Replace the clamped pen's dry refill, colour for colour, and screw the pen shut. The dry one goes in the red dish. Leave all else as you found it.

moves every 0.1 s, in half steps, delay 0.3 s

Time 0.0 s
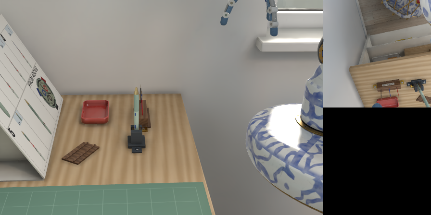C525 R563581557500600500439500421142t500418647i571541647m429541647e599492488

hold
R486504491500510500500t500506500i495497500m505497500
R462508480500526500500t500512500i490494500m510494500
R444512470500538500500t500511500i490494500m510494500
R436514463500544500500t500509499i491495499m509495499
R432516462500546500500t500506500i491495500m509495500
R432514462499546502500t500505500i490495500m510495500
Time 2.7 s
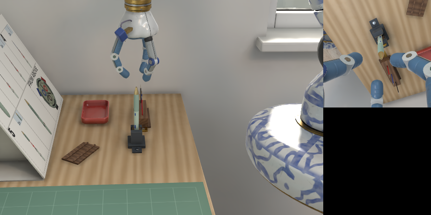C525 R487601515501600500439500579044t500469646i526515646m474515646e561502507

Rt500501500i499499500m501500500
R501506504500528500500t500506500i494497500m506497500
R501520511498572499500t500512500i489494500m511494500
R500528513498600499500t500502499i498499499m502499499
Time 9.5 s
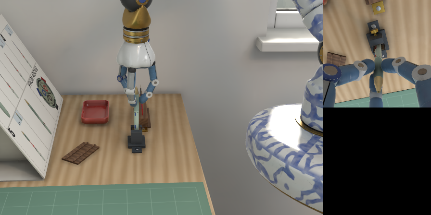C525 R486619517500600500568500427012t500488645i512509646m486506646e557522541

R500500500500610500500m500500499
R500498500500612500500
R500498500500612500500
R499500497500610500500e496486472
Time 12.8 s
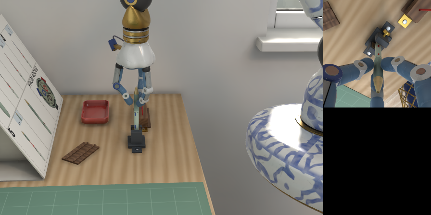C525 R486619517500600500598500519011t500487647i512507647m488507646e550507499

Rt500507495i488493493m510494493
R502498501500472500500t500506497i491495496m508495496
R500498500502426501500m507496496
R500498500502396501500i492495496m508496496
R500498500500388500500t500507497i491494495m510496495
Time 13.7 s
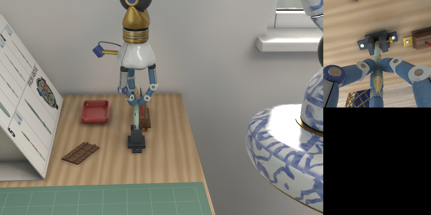C525 R486619517500600500556500583007t500490647i510506647m489506646e551507503

R499498502500388500500i490494494
R499498502500388500500
R499498502500388500500
R499498502500388500500
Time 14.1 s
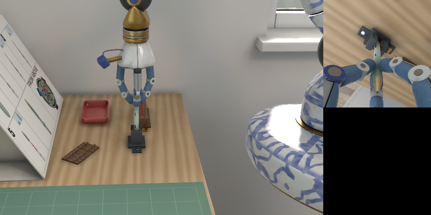C525 R487619517500600501476500597007t500489647i510505646m489505646e552508509

R499498502500388500500
R499498502500390500500e508510536
R497498501500388500500
R497498501500388500500
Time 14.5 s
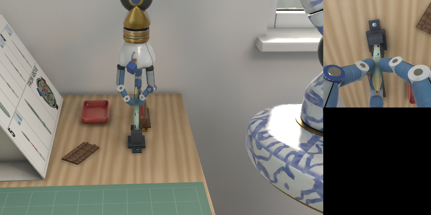C525 R487619517500600500412500547007t500489647i510505646m489505646e553508515

R497498501500388500500
R497498501500388500500t500510495m509496495
R497498501500388500500
R500498500500388500500
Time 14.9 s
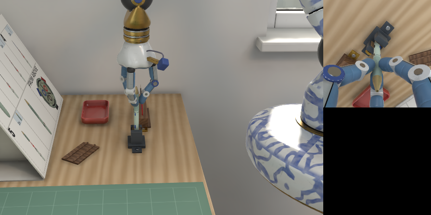C525 R487619517500600500406500466007t500488647i511505647m490505646e555511522

R500498500502388501500e505520539
R498498499502388501500
R498498499501388498500
R500498500501388498500
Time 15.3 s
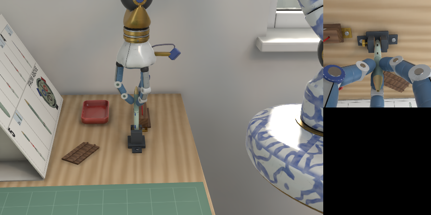C525 R487619517500600500463500407007t500489647i511505647m490506646e556514529

R500498500500388500500
R500498500500388500500
R500498500500388500500t500508496i488494494m510494494
R500498500500390500500e503532537
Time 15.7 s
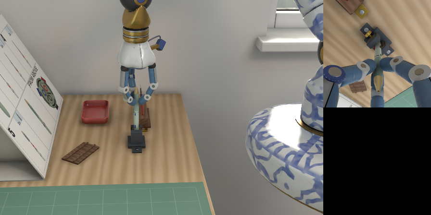C525 R486619517500600500545500411007t500490646i511506647m490506646e557519537

R500498500500418500500
R500498500500462500500
hold
R500498500500500500500t500506497i491495495m510495495
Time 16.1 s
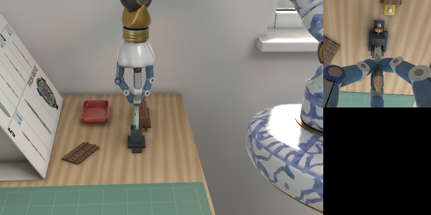C525 R486619517500600500596500471007t500490646i511506647m489506646e557525544

Rt500505498i493496496m508496496
R500498500500504500500t500502499i496498498m504498498
R502498501500510500500t500500499i500499500m500500499
R500498500500538500500t500499500i501500500m499500500
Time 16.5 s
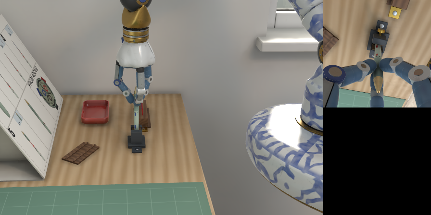C525 R486619517500600500598500480007t500490646i510506647m489506647e557526546

R500498500500578500500t500499500i501501500m499501500
R500498500500604500500t500498500i502502500m498501500
R500500500500610500500t500497500i503502500m497501500
R500500500500610500500t500495500i504503499m497502500e499476470
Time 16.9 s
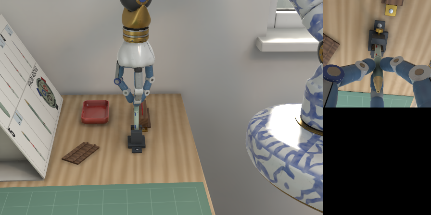C525 R486619517500600500591500460010t500488646i512506647m487507647e557525545

R500498500499610502500i502501499
R502498501500610500500t500497500
R501500498500612500500
R500500500500612500500
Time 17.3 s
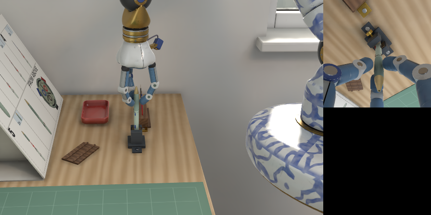C525 R486619517500600500533500406018t500484647i515509647m485509647e556519538

R500498500500610500500
R500498500499610502500
R500500500499612502500e498488474
R502500501498610499500
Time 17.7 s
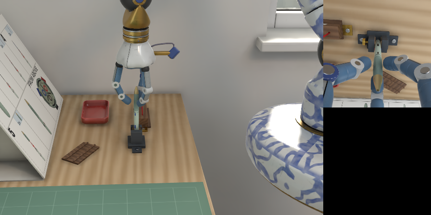C525 R486619517500600500452500412020t500482647i515509646m484509647e556514530

R500500500498610499500
R498498499500610500500
R501498498500612500500
R502500501500612500500
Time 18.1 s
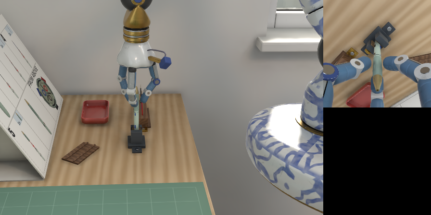C525 R487619517500600500403500476020t500482647i515509646m484509647e555511523

R500500500500610500500
R500500500500610500500
R500498500499610502500
R500498500499610502500
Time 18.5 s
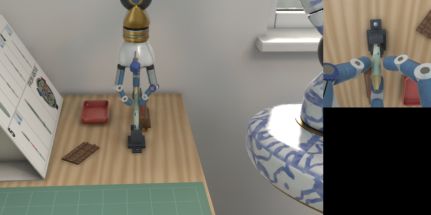C525 R487619517500600500417500556020t500482647i515509646m484509647e554509516

R500500500500612500500
R500500500500610500500
R500500500500610500500e496498480
R502500501500610500500
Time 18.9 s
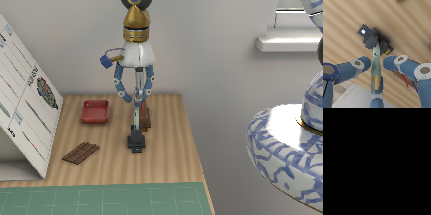C525 R486619517500600500486500599020t500482647i515509646m484509647e552507510

R500500500498612499500
R501500498498612499500
R501500498500610500500
R500500500500580500500
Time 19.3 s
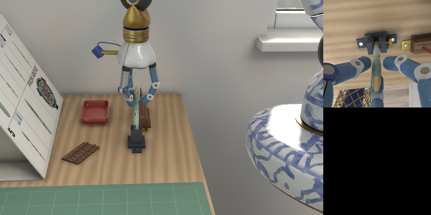C525 R486619517500600500564500577020t500482647i515509646m484509647e551507505

R500498500500536500500
hold
hold
Rm501499500
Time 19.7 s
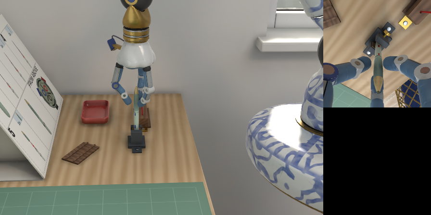C525 R486619517500600500598501520020t500482647i515509646m484509647e550507500

Rt500505500i496498500m505497500
R502500501
Rt500505500i496498500m505497500
Rt500505500i496498500m505497500
R500500500t500505500i496498500m501499500
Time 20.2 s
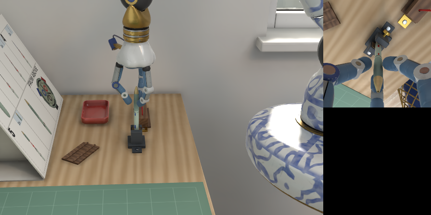C525 R486619517500600500598500520015t500485647i514508646m486508647e550507500

Rt500501499i499499499m503498498
Rt500504497i495497496m507496495
Rt500507495i491494494m511493493
R500500500500472500500t500506497i492496496m509495495
R500498500500426500500
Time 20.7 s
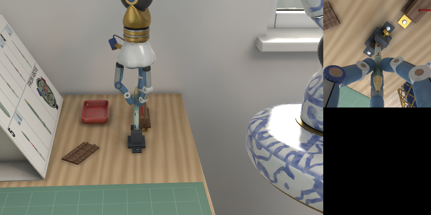C525 R487619517500600500598501520009t500489647i511507647m488507648e550507500

R500498500502398501500i493496496
R499498502502390501500t500507497i492494495m510495495
R499498502500388500500i491494495m511494494e507502531
R499498502500388500500t500508496m512494494
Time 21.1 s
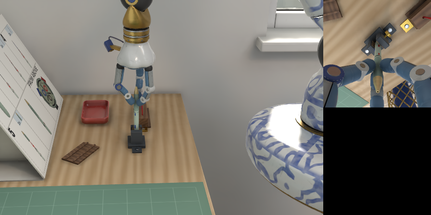C525 R487619517500600500590500544007t500489646i511507646m490506646e550507501

R499498502500388500500i491494495
R500498500500388500500
R497498501500388500500
R499498502500388500500
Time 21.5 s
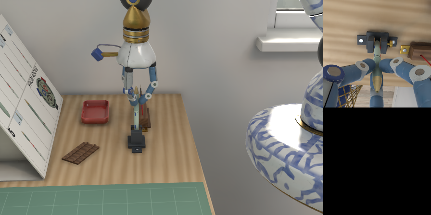C525 R487619517500600500528500596007t500489646i510506646m489505646e552507507

R499498502500388500500
R499498502500388500500e506508535
R498498499500388500500
R497498501500388500500
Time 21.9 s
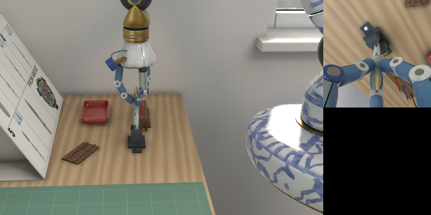C525 R487619517500600500447500585007t500488646i510506646m489505647e553508512

R500498500500388500500
R500498500500390500500
R499498502500388500500
R497498501500388500500
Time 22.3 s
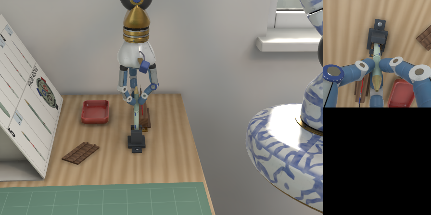C525 R487619517500600500401500517007t500488647i510505646m490505647e554509519

R500498500500388500500e505518539
R500498500501388498500
R500498500501388498500
R500498500500388500500
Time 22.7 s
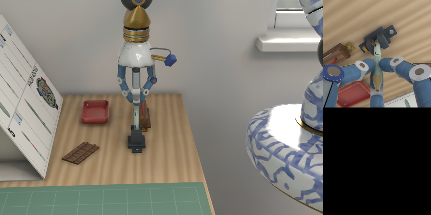C525 R487619517500600500421500438007t500488647i511505646m491505646e555512525

R499498502500390500500
R499498502500388500500
R499498502500388500500e505528539
R500498500500388500500
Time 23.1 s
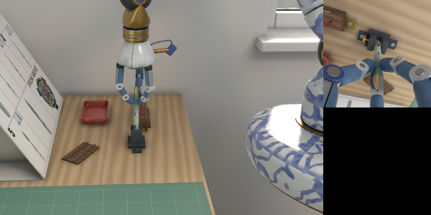C525 R487619517500600500494500400007t500489646i511506646m490505647e556516533

R500498500500388500500
R499498502502388501500
R499498502502418501500
R499498502500462500500
